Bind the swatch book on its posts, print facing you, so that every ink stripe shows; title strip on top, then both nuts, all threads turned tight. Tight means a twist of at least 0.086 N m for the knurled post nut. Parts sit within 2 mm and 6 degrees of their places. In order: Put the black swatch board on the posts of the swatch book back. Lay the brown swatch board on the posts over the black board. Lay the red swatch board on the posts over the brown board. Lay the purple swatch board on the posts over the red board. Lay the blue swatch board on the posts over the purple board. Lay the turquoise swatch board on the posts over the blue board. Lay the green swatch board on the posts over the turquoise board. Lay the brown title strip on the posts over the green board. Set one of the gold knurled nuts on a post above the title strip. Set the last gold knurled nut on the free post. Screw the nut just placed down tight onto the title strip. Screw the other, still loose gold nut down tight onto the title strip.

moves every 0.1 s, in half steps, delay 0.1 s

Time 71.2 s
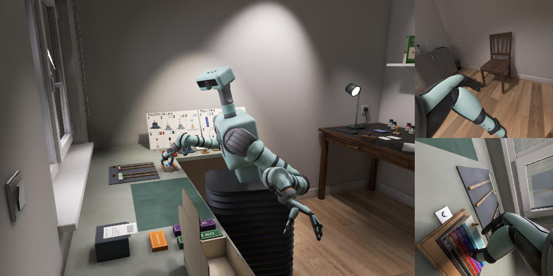C514 R435653712486590540404498472022t512515604i512564605m505536559e524629740 L573632466483582446406502534080t513510603i518411604m503410605e596627555

hold
hold
R502482499
R497466497t500503500i500497500
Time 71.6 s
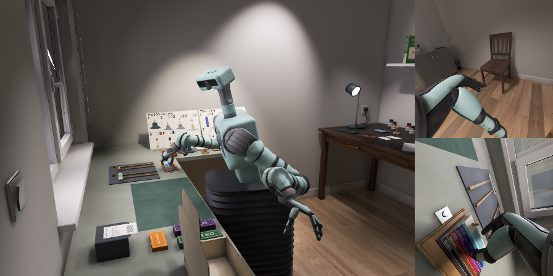C514 R435652712486590540404498472023t512515604i512564605m505536562e524629740 L573632466483582446406502534080t513510603i518411604m503410605e596627555

R477462485502500501500
R456468471t501507499i501493499m500500498
R437480459t500501500i500499500m499500500
R423492451501500498500t501505499i501495499m500500499
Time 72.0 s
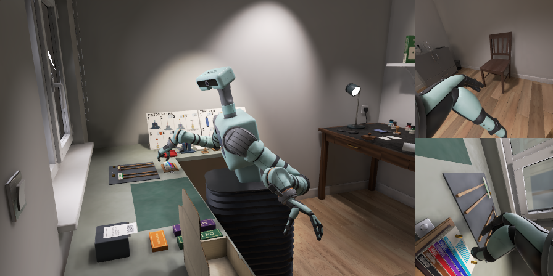C514 R426646707486590541404498472015t513520604i513559605m505536561e509628739 L573632466483582446406502534080t513510603i518411604m503410605e596627555

R417498447t500498501i500501501m500500501
R418498445502498501500
R420498446
R420498446t500499500
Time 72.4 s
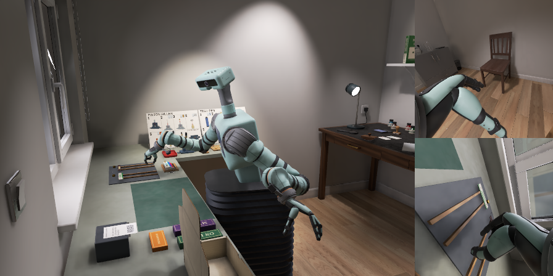C514 R407646695487590543404500471018t513518605i513560606m505536562e488631728 L573632466483582446406502534080t513510603i518411604m503410605e596627555

R420498446
R420498446501498502500
R419500448
R423502449
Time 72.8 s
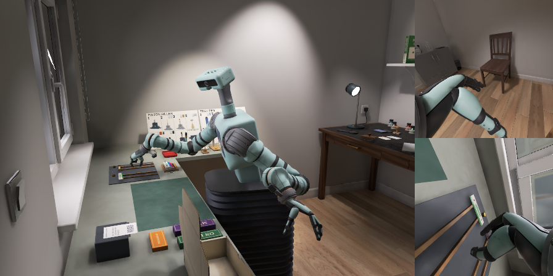C514 R391646684487589543404500471018t513518605i513560606m505536562e475630718 L573632466483582446406502534080t513510603i518411604m503410605e596627555

R434506456500500500500
R446510464
R462510474501498502500
R476508483
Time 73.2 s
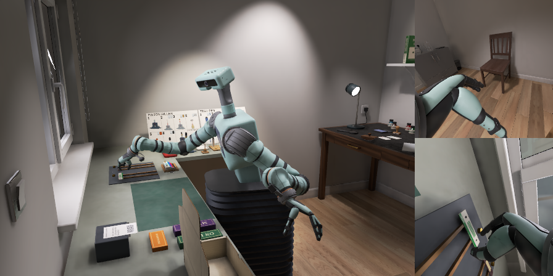C514 R376649675487589544404501471018t513518604i513560606m505536562e462626704 L573632466483582446406502534080t513510603i518411604m503410605e596627555

R488504492
hold
hold
hold
R496510499
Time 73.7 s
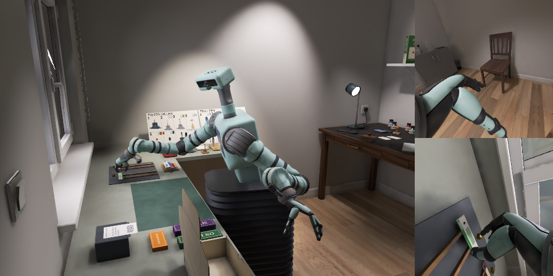C514 R374649674487589544404500471018t513518604i513560606m505536562e461625703 L573632466483582446406502534080t513510603i518411604m503410605e596627555

R492522498
R492526500
R494526500
R498518499
